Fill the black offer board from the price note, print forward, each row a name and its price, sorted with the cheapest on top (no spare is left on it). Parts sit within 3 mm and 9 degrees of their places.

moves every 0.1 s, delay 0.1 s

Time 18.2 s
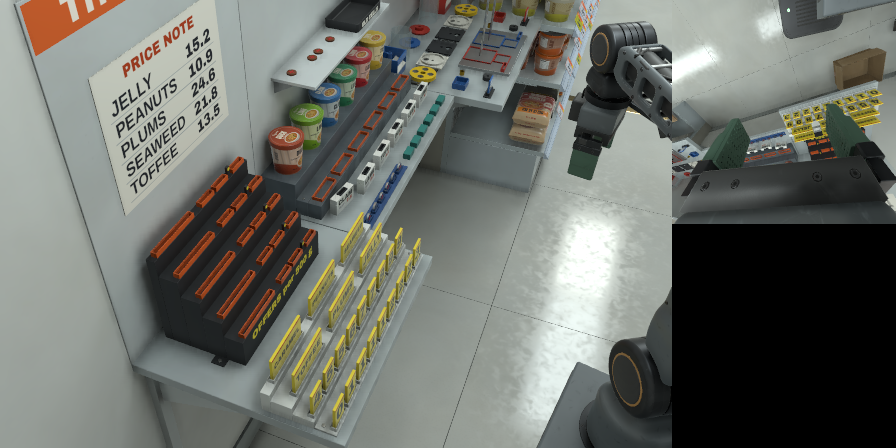C541 R602666480500600499446499416094e617626398

hold
R500497500
R500490500e500491500
R500482500e500482500
R500477500e500478500
R500477500e500479500
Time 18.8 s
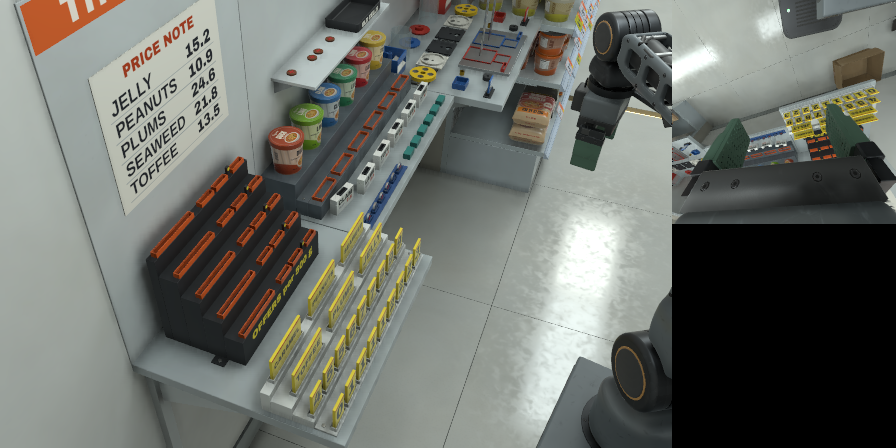C541 R602660480500600499446499416094e617622398

R500479500e500480500
R500485500e500480500
R500493500e500488500
hold
hold
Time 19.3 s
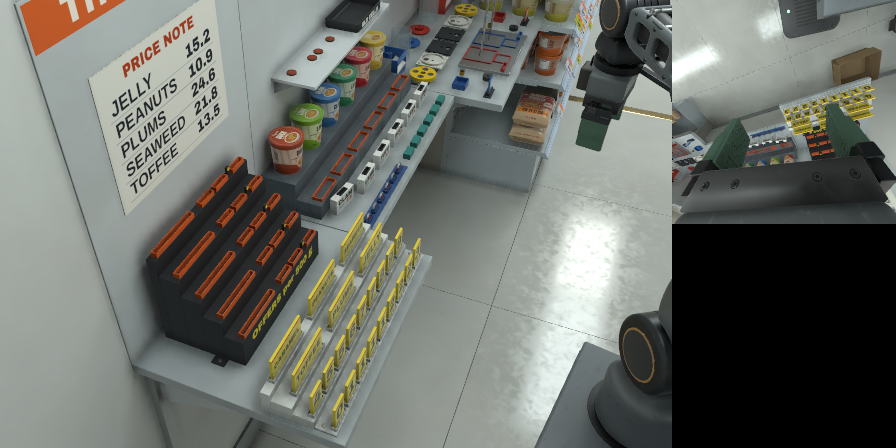C541 R602652480500600499446499416094e617612398

hold
R500500500
B500500499
B503500491
B508500476
B513499458
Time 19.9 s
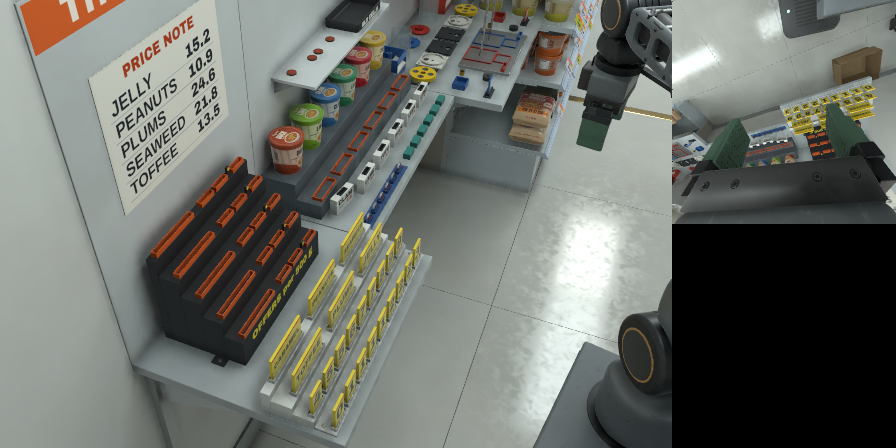C541 R603652481500600499445499417094e617612398

R500500502 B517499444
R501500501 B520499436
B521499434
B521499436
B519499443
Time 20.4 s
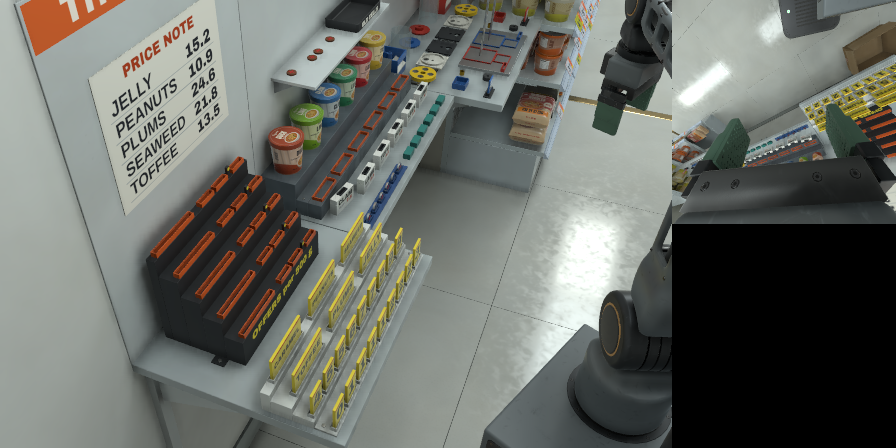C541 R615652491500600499428499431094e610612407

B515499454
B510500468
B505500486
R499500499 B507500502
B519500515
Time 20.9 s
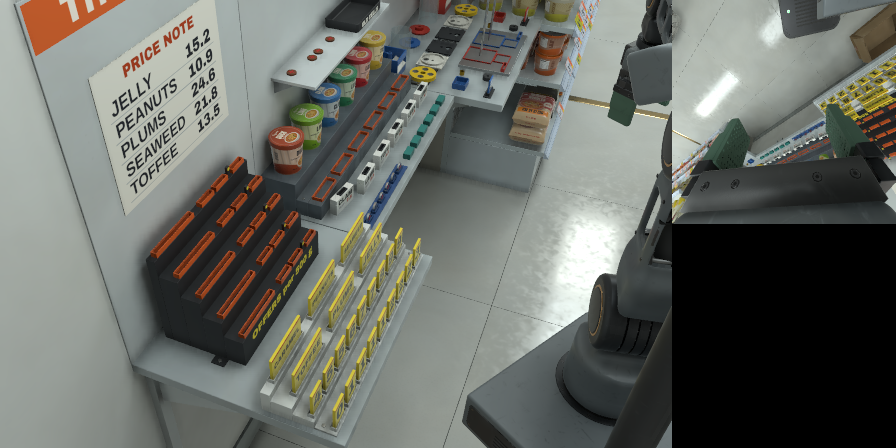C541 R622652496499600500420499441094e606612414

B534501525
B546501533
B553502537
B556502539
B554502537
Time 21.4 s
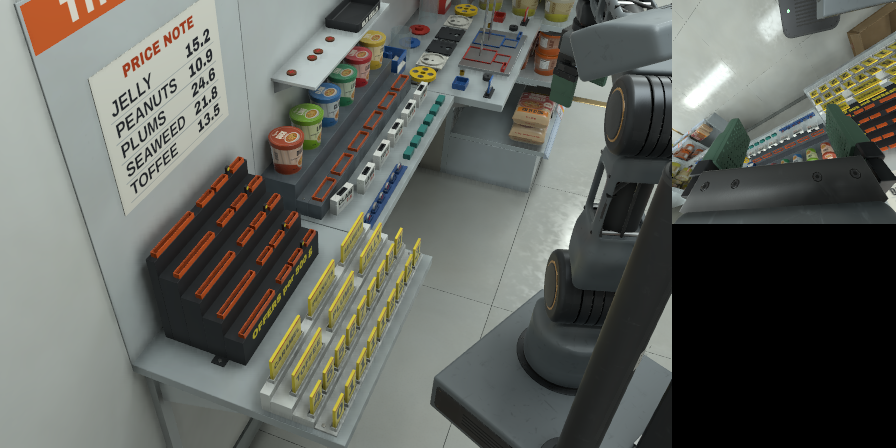C541 R598652513499600499427499432094e594612427

B547501531
B535501523
B521500514
R502499499
hold
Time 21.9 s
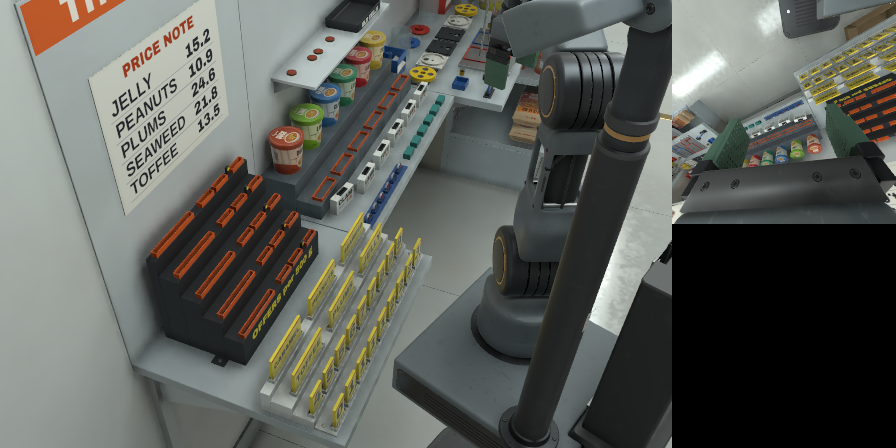C541 R575652526500600499433499426094e577612442

hold
hold
hold
hold
R490506495500494500460
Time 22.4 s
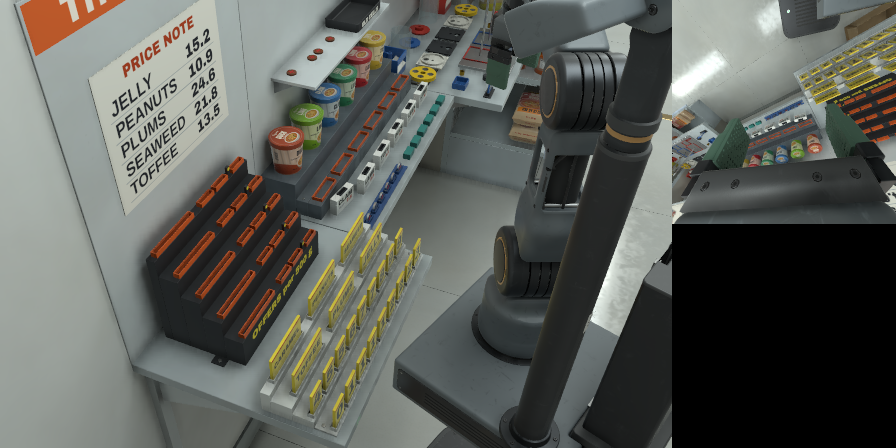C541 R576652526500600499433499426094e577612442

R478514490500488500460
R468520485500484500460
R462523482500481500460
R460525481500479500460
R460525481500479501460
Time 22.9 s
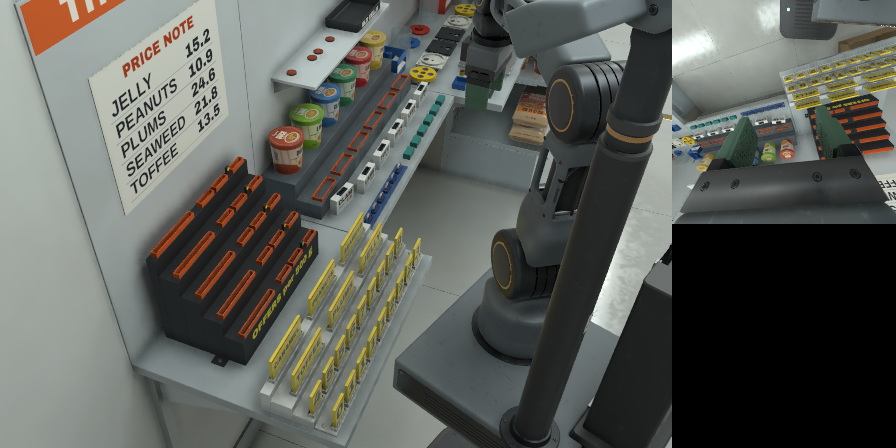C541 R561662518500600499455500411067e579612437

R460525481500480501460
R459526480500480501466
R459526480500479500500
R459525481500479500500
R459525481500480501500
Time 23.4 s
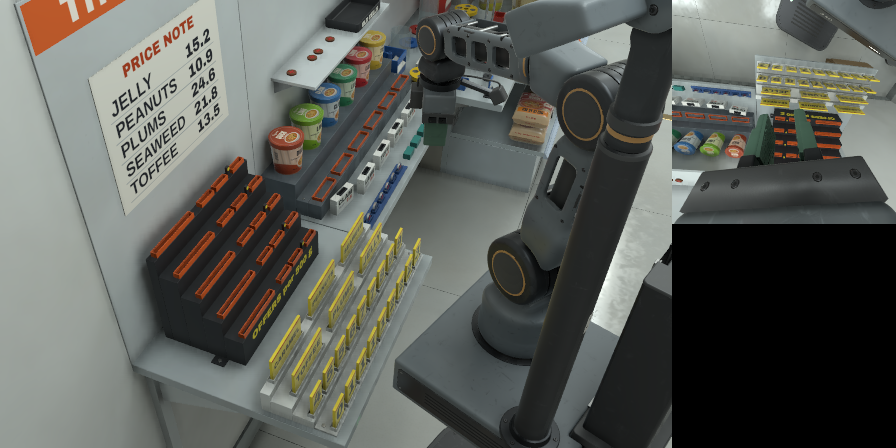C541 R539676507501600500493500400022e583613436

R459525481500480501500
R459526481500479501500
R460527481500479501500
R461529482500479501500
R463532483499479500500
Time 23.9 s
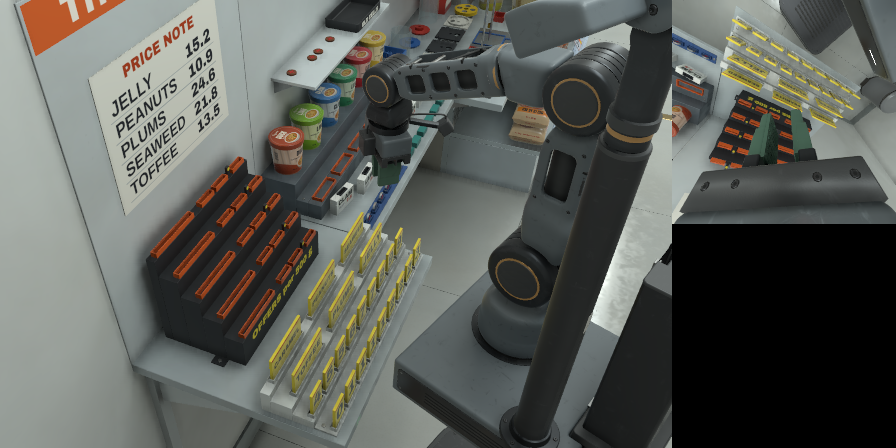C541 R518690496500600500532500405020e580612444

R468537485499480500500
R473541487500480501500
R479545490500479501500
R483548493500479501500
R486550495500479501500
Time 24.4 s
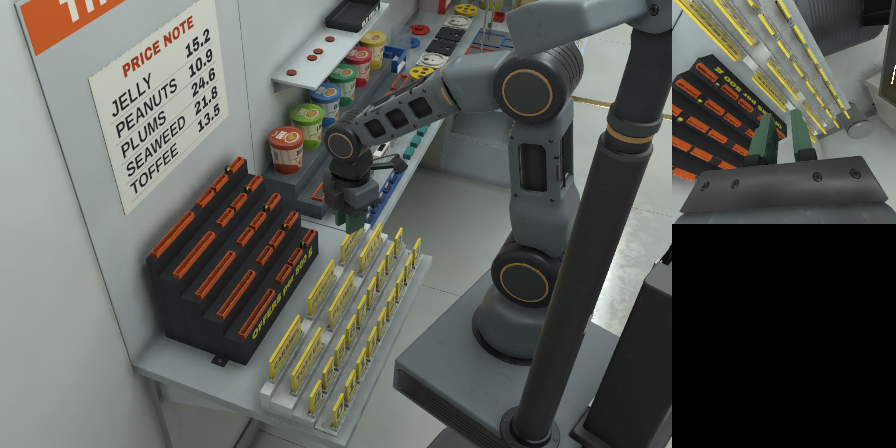C541 R503712488500600500566500424020e565613453

R490550496500480500500
R494548497500480500500
R496544499500480501500
R498534499500484501500
R500524500501489500500
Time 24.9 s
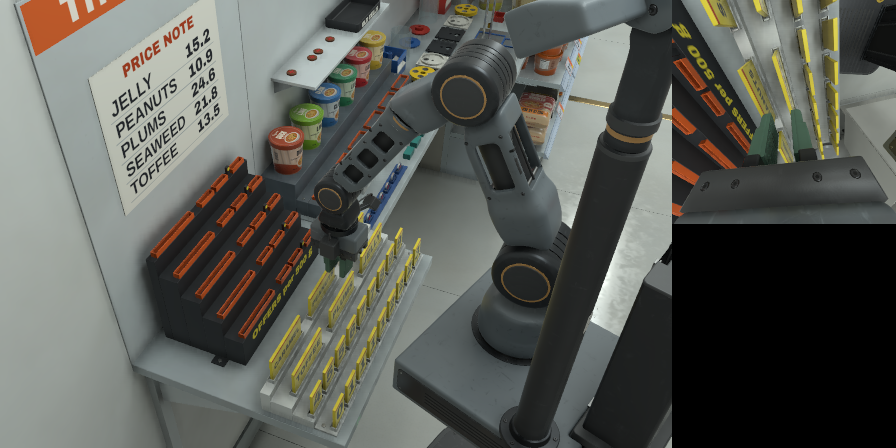C541 R499738486500600499589500454020e546620462

R500512500
R500504500500499500500
hold
hold
R503503501
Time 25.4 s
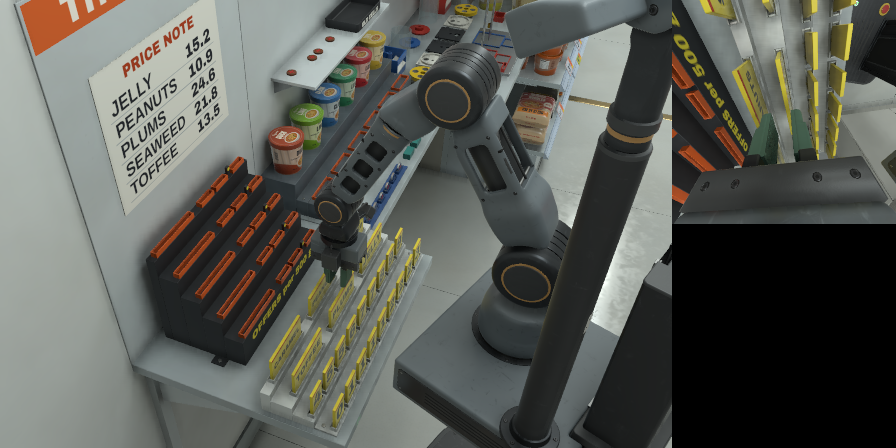C541 R499743486500600500592500460020e542623465

R505508501
R504513500
R501516500
R500517500500500501500
R500517500500500501493
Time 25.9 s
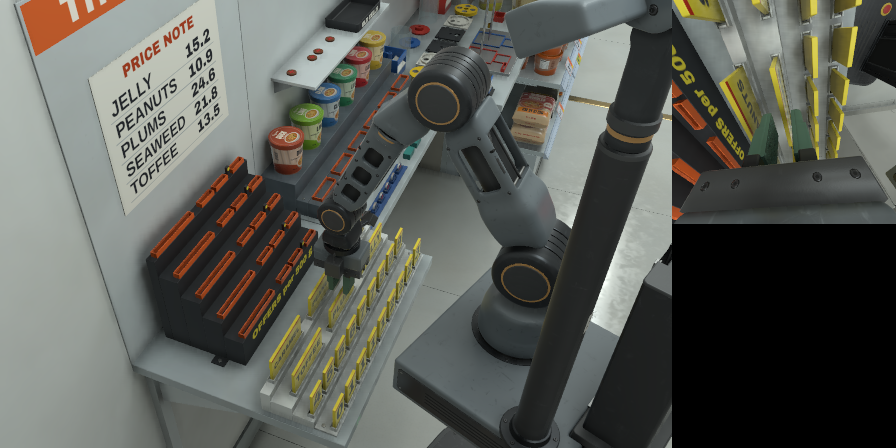C541 R501749486500600500592500460020e539625467

R501514500
R500510500
R500505500
R500502500
hold
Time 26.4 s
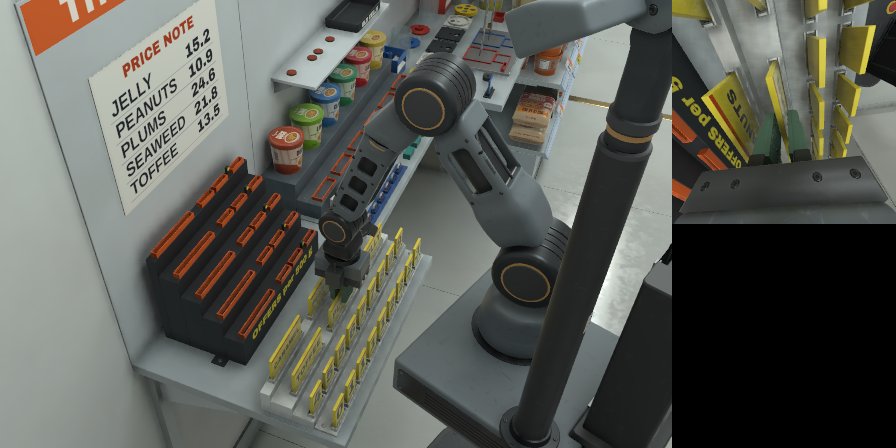C541 R501755486499600500592501460013e534629469

R500500500500500500487
hold
hold
hold
R500498500
R500488500
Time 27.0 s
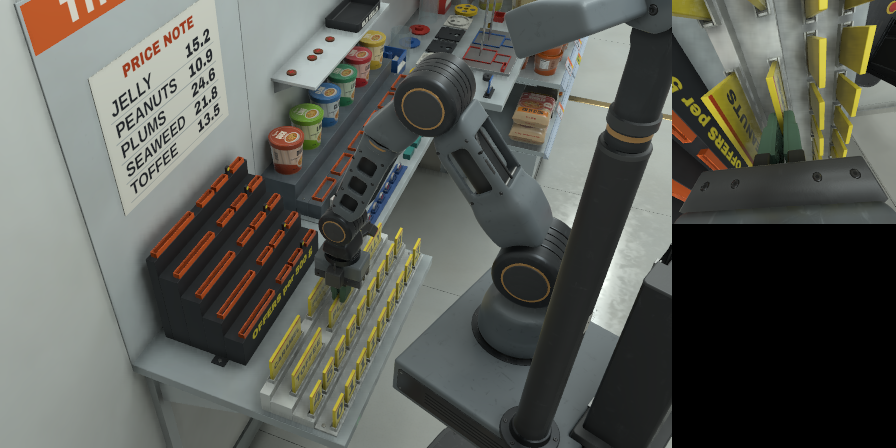C541 R501755486499600500592501460005e534629469

R500477500
R498467500
R494462499
R483462496
R471467494
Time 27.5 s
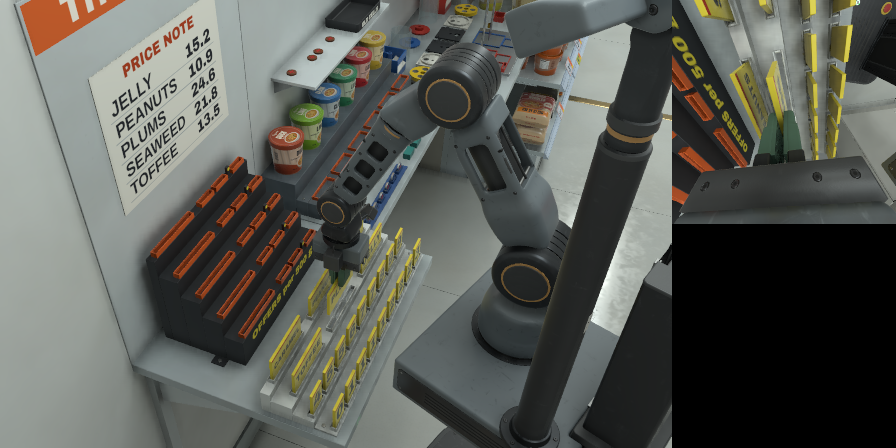C541 R499741486499600500592501460005e543622464

R460481492
R453497490
R451509489
R452514490
R456516491
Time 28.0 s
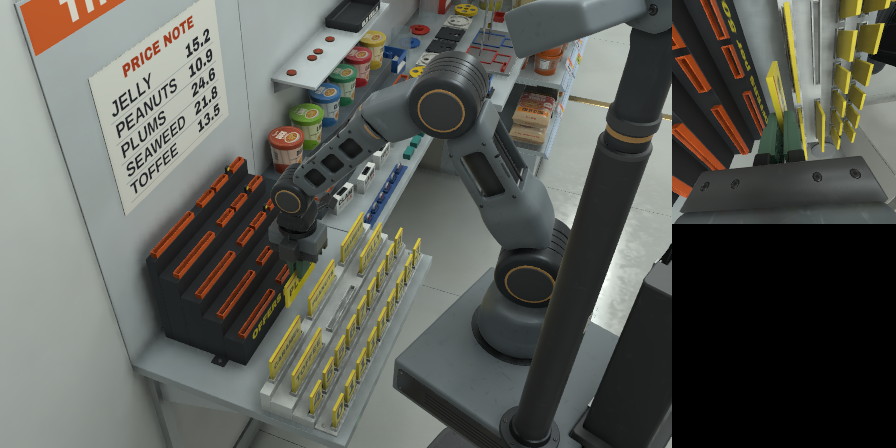C541 R475735480500600500592500460005e532628461

R461516492
R470514493
R480512496
R490507498
hold
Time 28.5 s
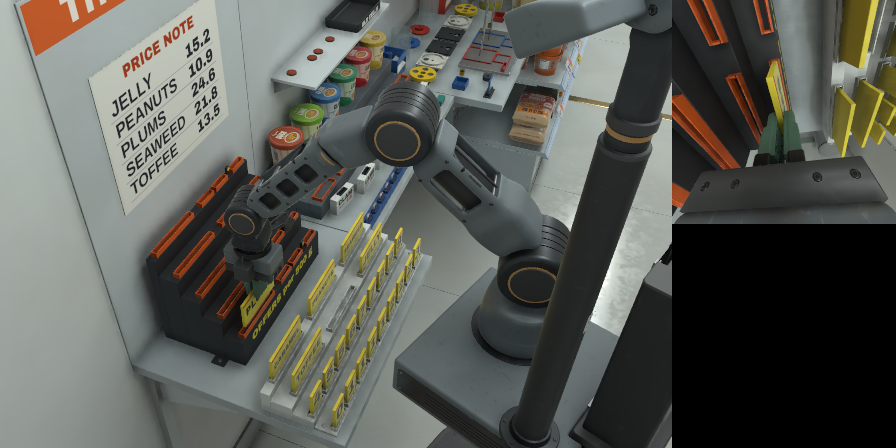C541 R459741476500600500592500460005e522637461

hold
hold
hold
R501502500
R501504498
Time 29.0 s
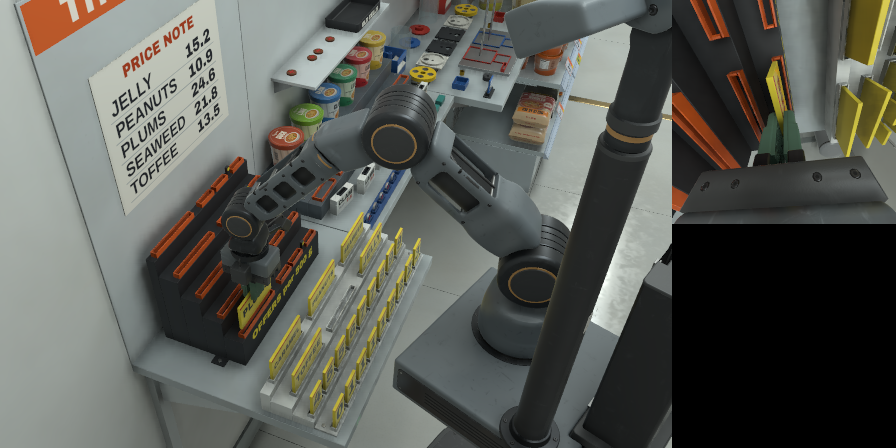C541 R459742476499600500592501460005e521637461

R501505498
R500505499
R500506500
R500506500
R500505500
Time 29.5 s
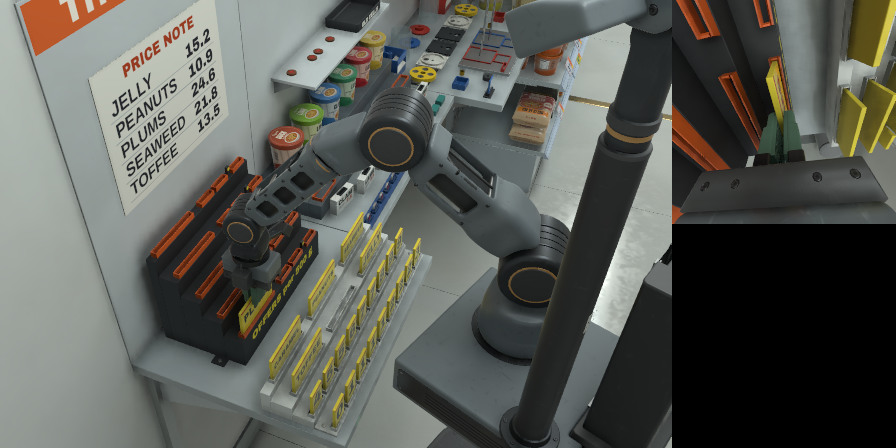C541 R459745475499600500592501460005e520638461

R500504500
hold
R500501500
hold
hold
R500500500500500499510
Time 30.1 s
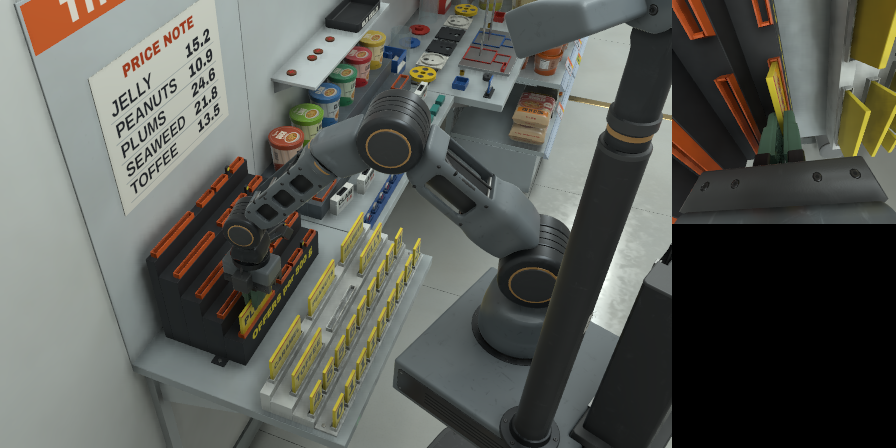C541 R459747475499600500592501460005e519639461

R500500500500500499508
R500500500500500500500
hold
hold
hold
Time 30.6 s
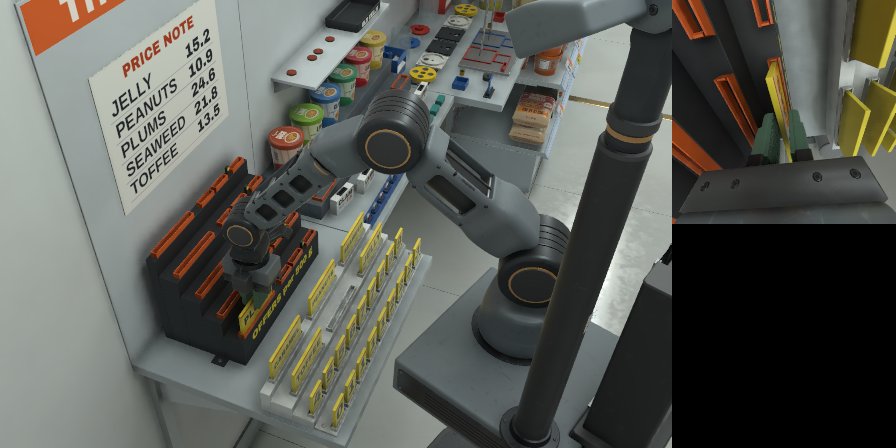C541 R459747475500600500592500460013e519639461

R501497500500500500507
R501486500
R505478501
R520482504
R536491508
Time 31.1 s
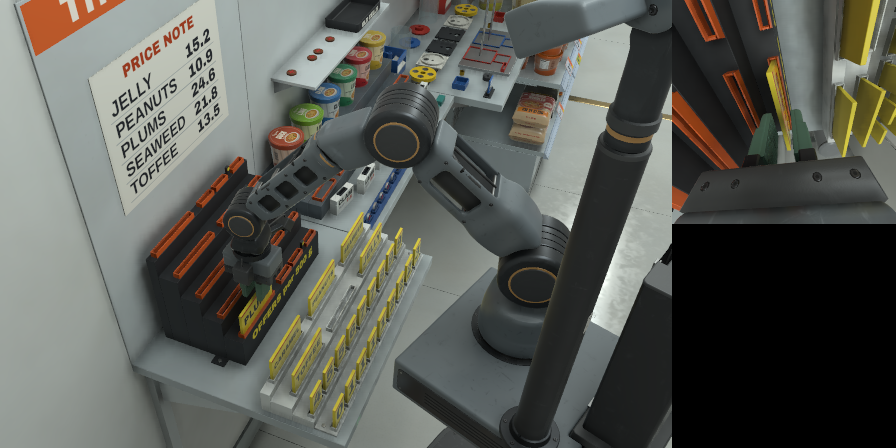C541 R461740476500600500592500460020e522636460

R547499510
R552505510
R553508510
R553510511
R553511511
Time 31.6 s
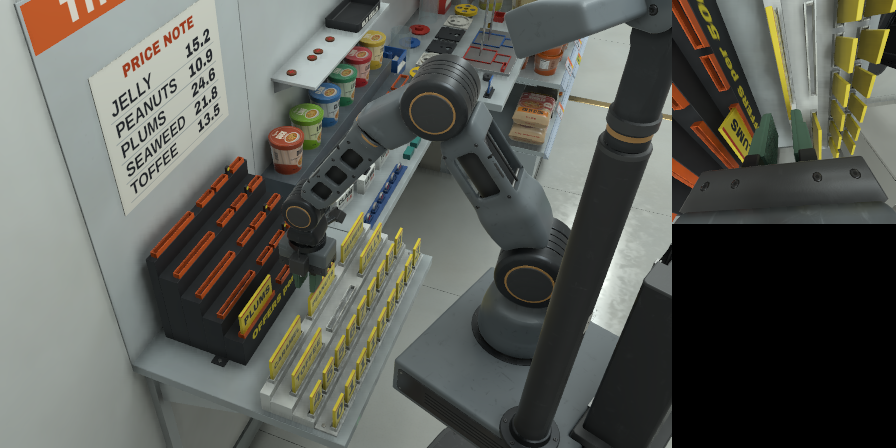C541 R490742483499600500592500460020e538625463

R552512511
R552513510
R551515510
R547518509
R539519508
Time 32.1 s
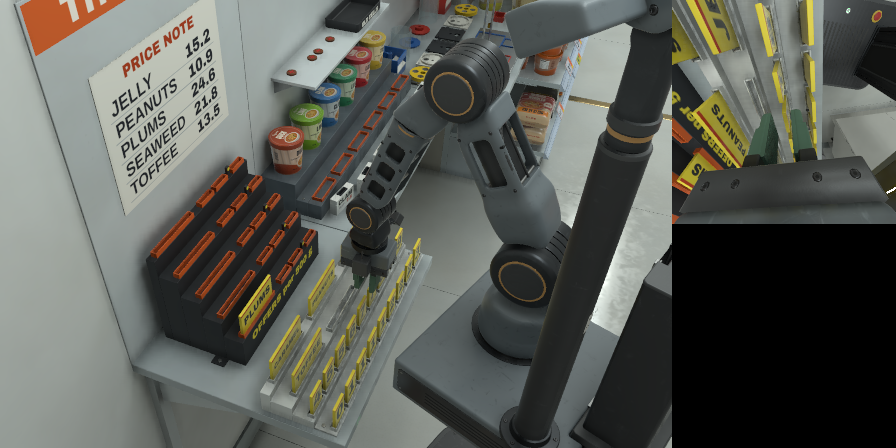C541 R516749488499600500592500460020e545622468

R526519506
R515516503
R506509501
hold
hold
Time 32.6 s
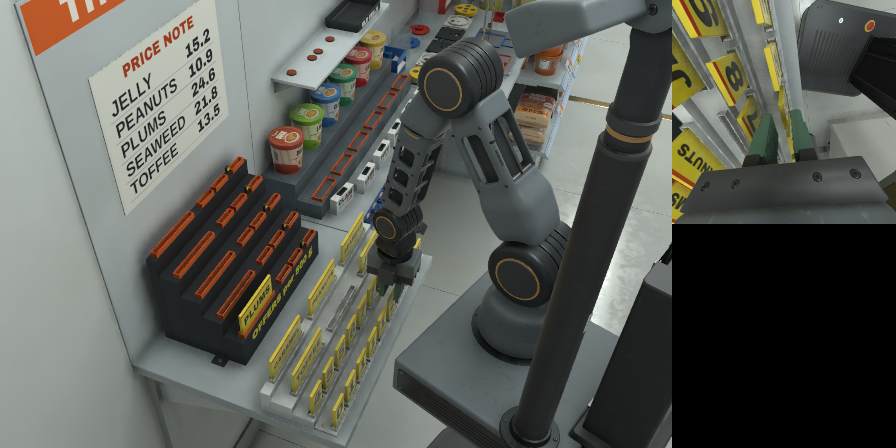C541 R526757491500600500592500460020e544626476

R500507501
R500513502500501500493
R500514502
R500510501
R501505499
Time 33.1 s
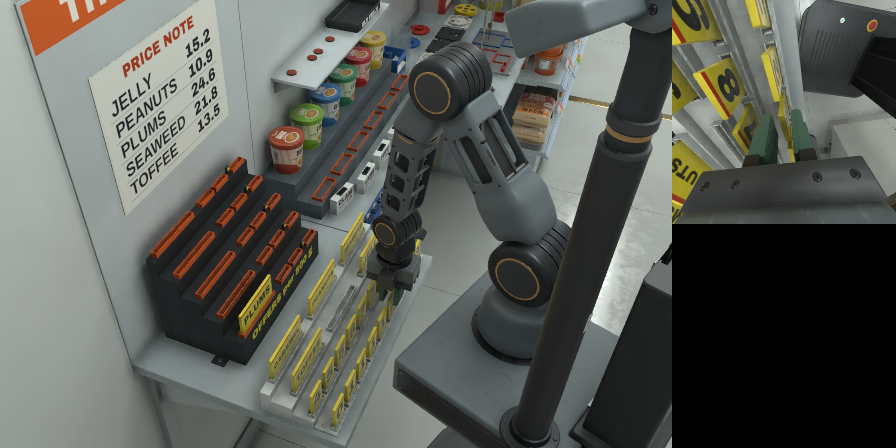C541 R526762491500600500591500459020e541629479

R500502500
hold
R500500500500500500487
hold
hold
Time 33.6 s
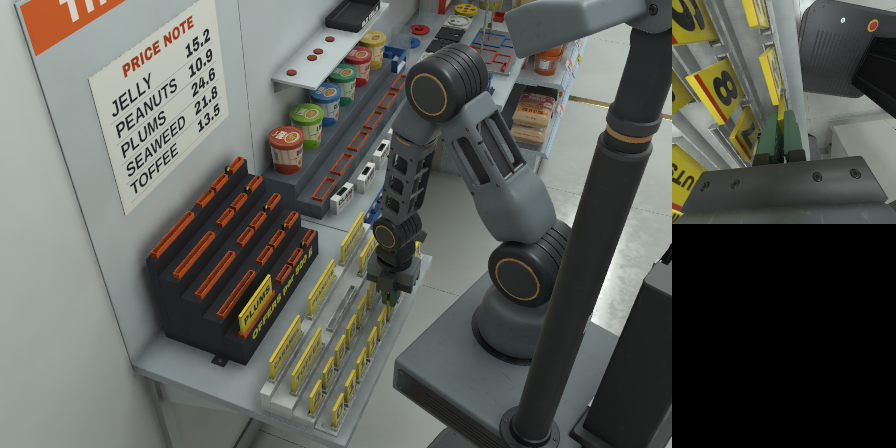C541 R526763491500600500591500459005e540630480

hold
R500498500
R500488500
R499477500
R495467502
R489461504
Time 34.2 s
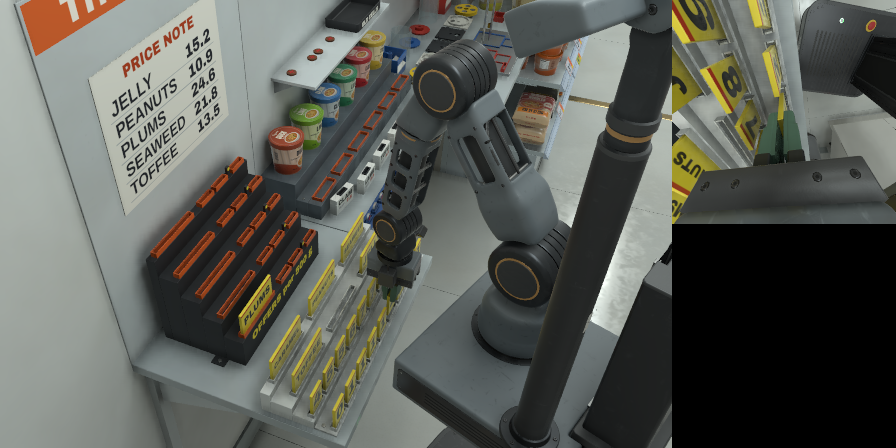C541 R526758491500600500591500459005e544626476

R479458506
R469460508
R460467509
R453476510
R449486511
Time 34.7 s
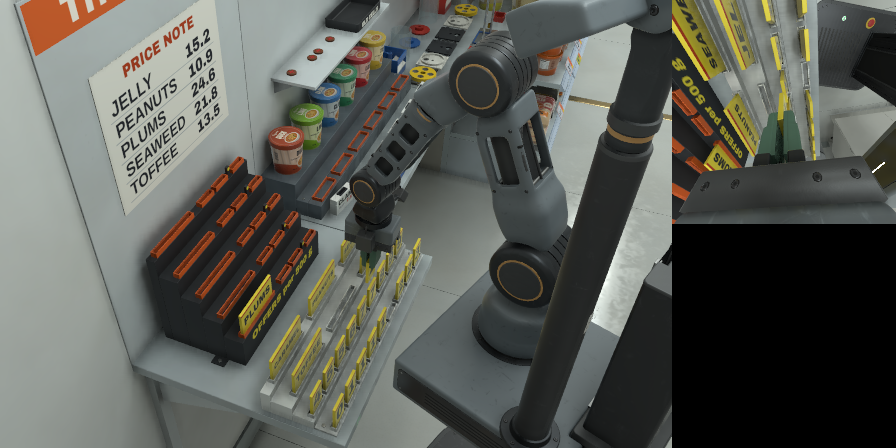C541 R513737494500600500591500459005e553618465

R448494511
R447500512
R448504512
R453511511
R460518510
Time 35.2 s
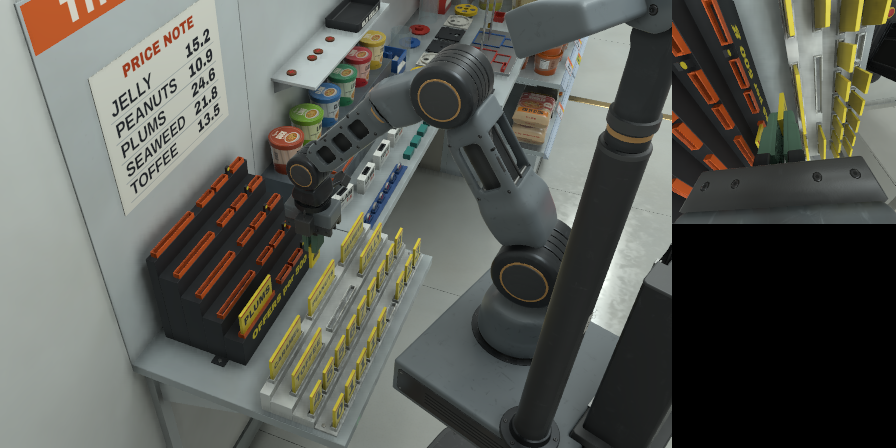C541 R484733499500600500591500459005e538626469

R472521508
R484519505
R494512503
R499504501
hold
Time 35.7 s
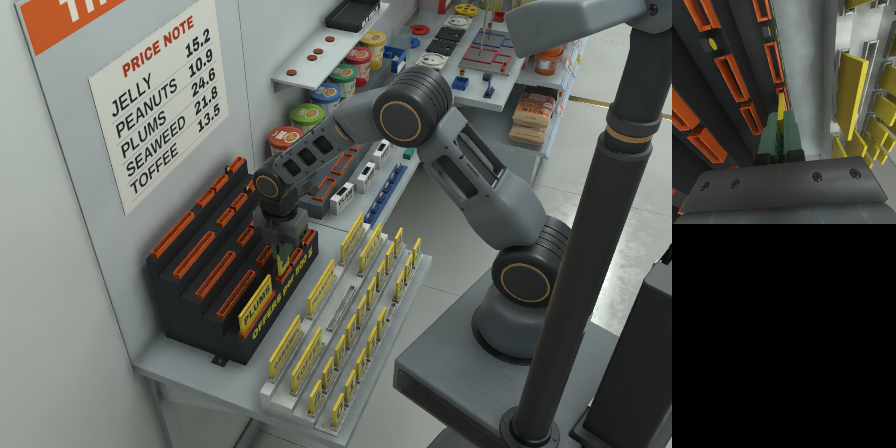C541 R470742503500600500591500459005e527637473

hold
R500501500500499500500
R500503499
R499505499
R499506500
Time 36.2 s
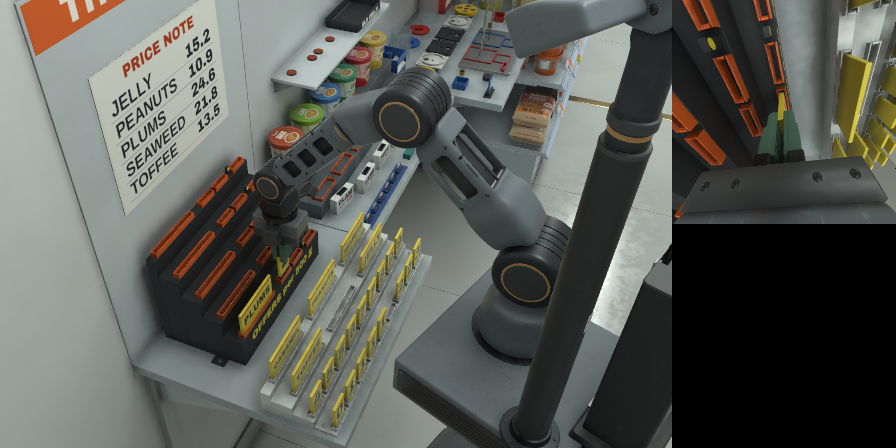C541 R470743502500600500592500460005e527637473

R500506500
R501505500
R500505500
R500505500
hold
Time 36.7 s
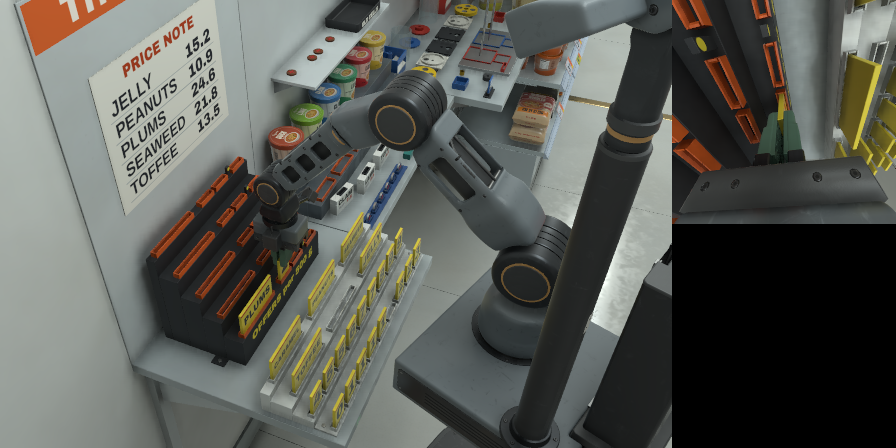C541 R470746502500600500592500460005e525638474

hold
hold
R500500500500500500510
R500500500500500500508
hold
hold
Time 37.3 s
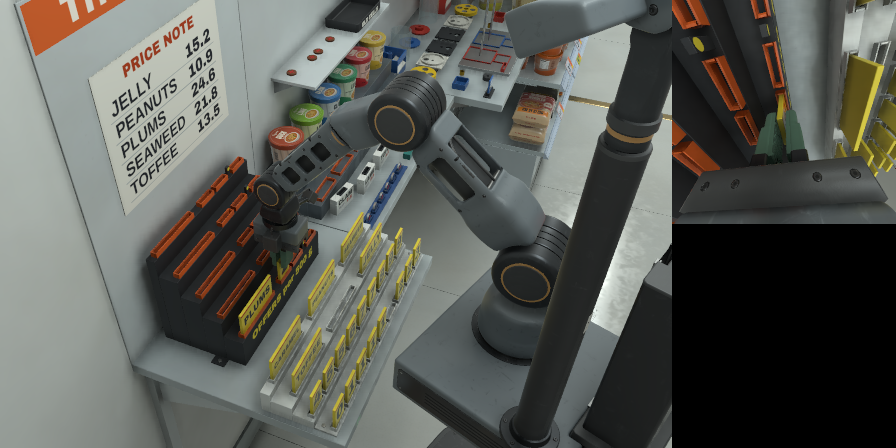C541 R470747502500600500592500460014e525639474

R500495500500500500505
R500485500
R502480494
R505486479
R507495465
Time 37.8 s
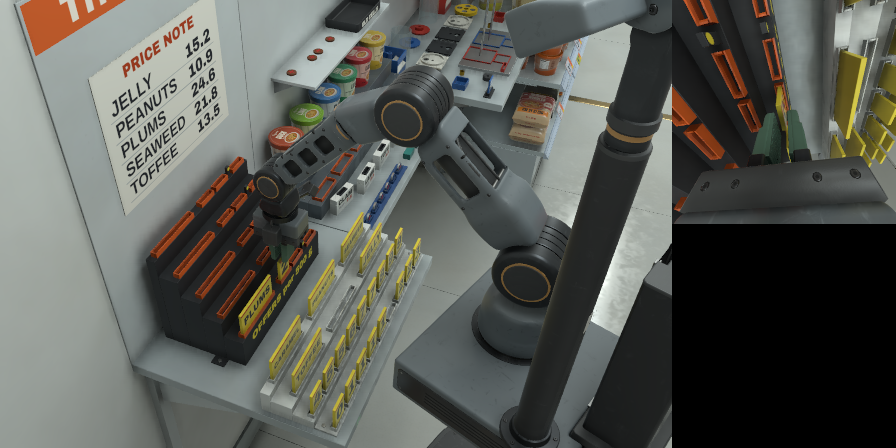C541 R471740498500600500592500460020e528634471

R509500456
R511502453
R511503452
R511504452
R511505452
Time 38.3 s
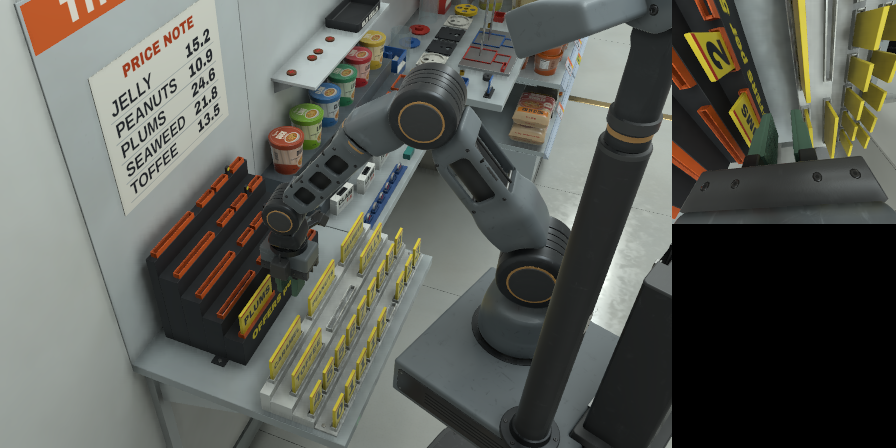C541 R477741476500600500592500460020e531629461

R511505452
R511505452
R511506453
R511508453
R510510454
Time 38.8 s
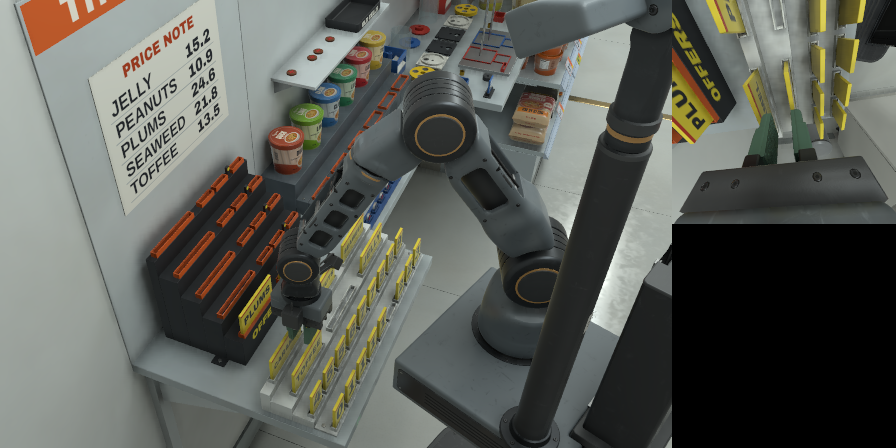C541 R484744450500600501592500460020e533626449

R509512458
R508514465499500500500
R505516476
R503514487
R501507495
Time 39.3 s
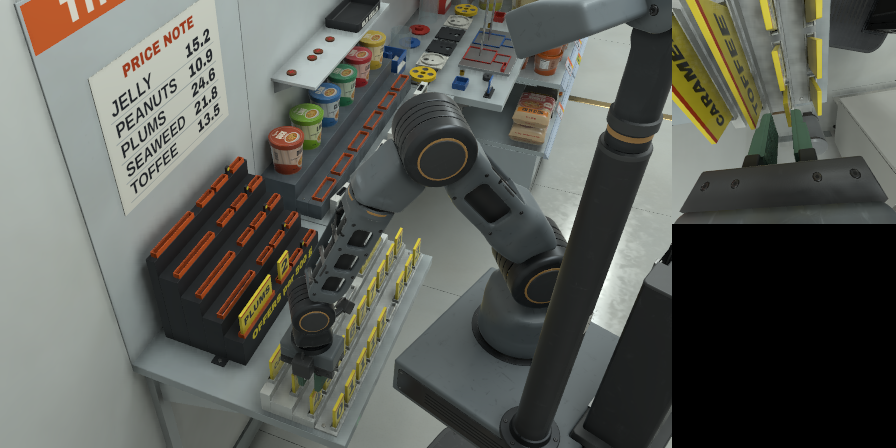C541 R489752431500600500592500460020e530628439

hold
hold
R500507501
R501514501500500500493
R501514501
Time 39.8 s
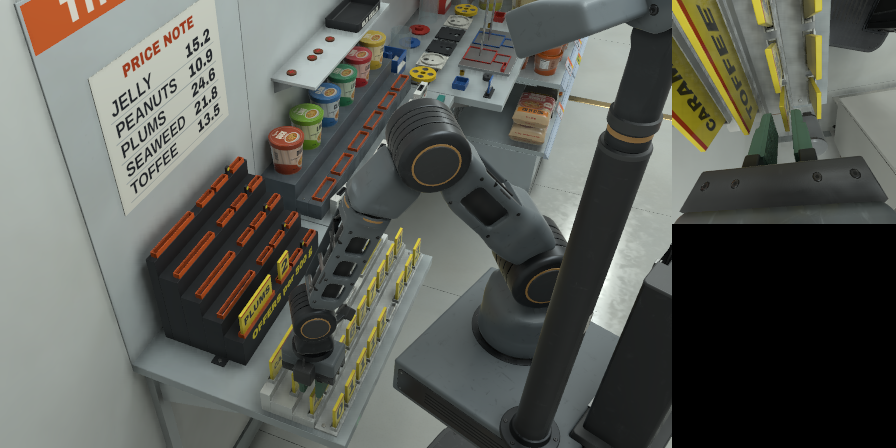C541 R489756431500600500592500460020e527631438

R501510501
R501506501
hold
R500500500
R500499500500500500487
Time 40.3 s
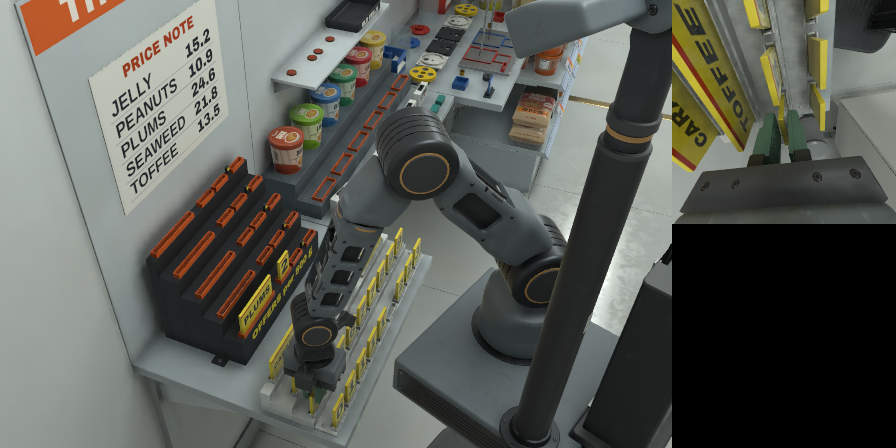C541 R489759431500600500592500460013e525632437

hold
hold
hold
R500498500
R500488500
R500477501
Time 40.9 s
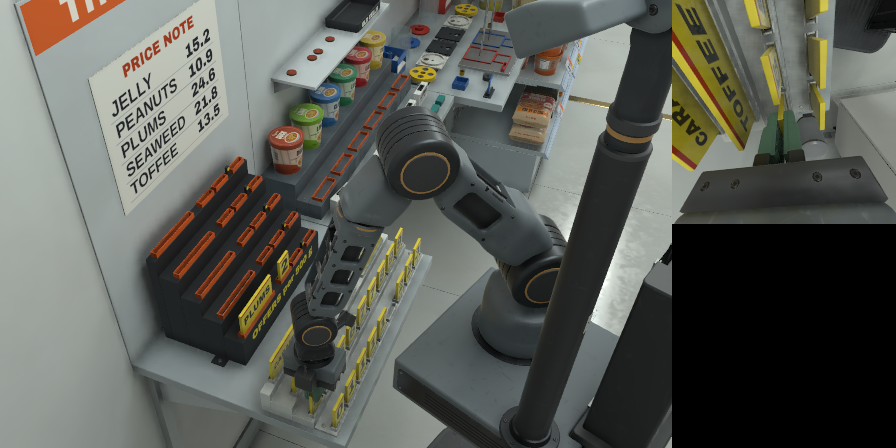C541 R489758431500600500592500460005e525632437

R496469505
R491466512
R490465522
R491466531
R493472539
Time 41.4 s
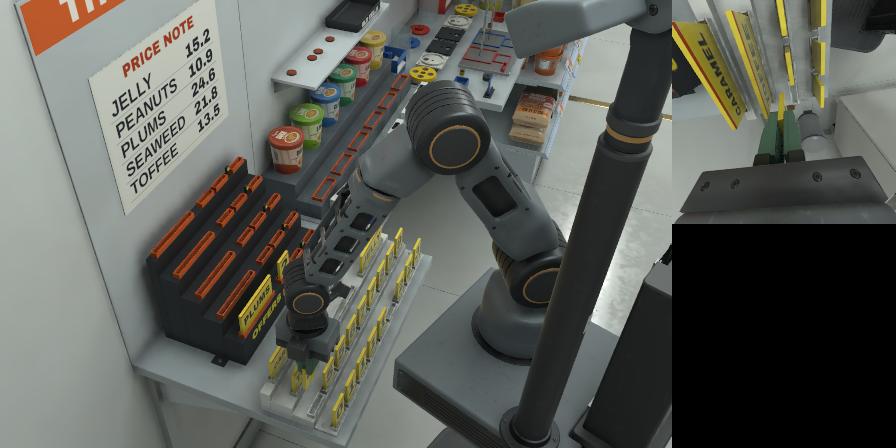C541 R486740438500600500592500460005e538622444

R495480545
R497487547
R499491549
R500495550
R500498550
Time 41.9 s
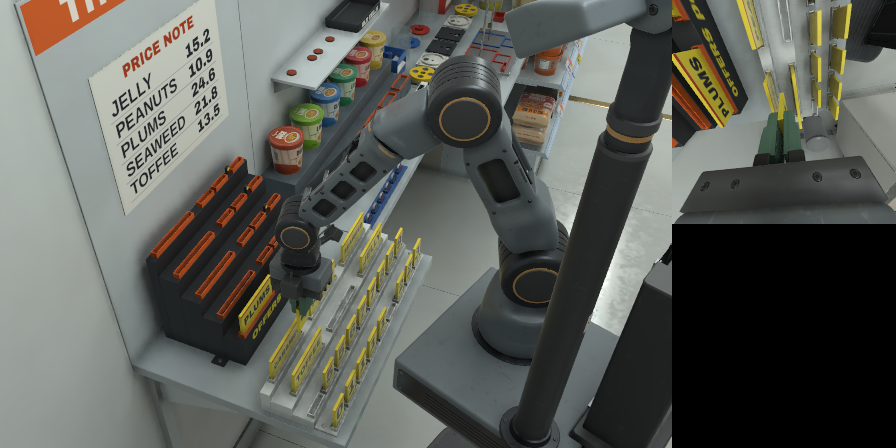C541 R483731460500600499592500460005e542621452

R500500550
R501502550
R501504550
R499506550
R497508549
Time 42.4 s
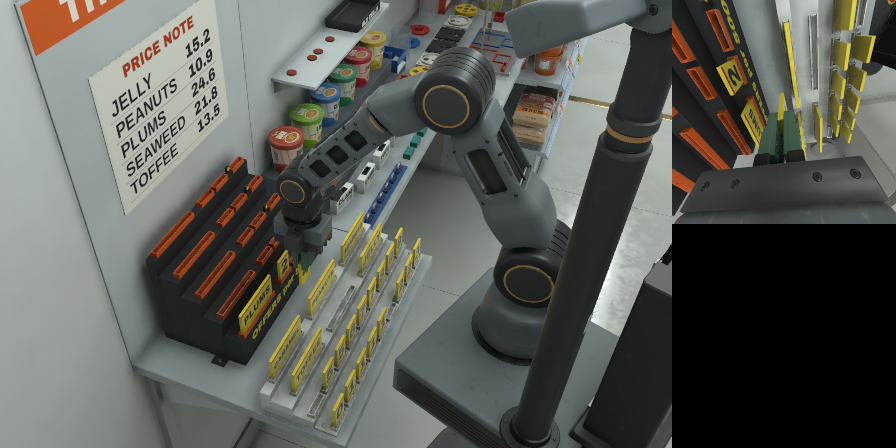C541 R482731490500600499592500460005e539625466

R495511548
R491516543
R489519536
R488519524501500500500
R489516513
